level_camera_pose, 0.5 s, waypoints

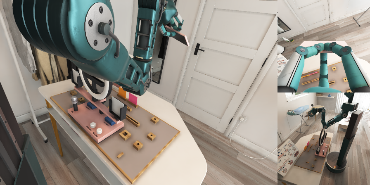R 175 68 702, 66 55 51, 17 55 -82, 3, tips 0 -6 152, 6 4 152, -14 8 152. Base. Camera 595, 6 51 86, 99 -11 0
R544517425566555551517555418003t500500500i500500500m500500500 B500500500

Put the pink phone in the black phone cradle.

R514489418561558555488575435000t500513493i485492490m516490491
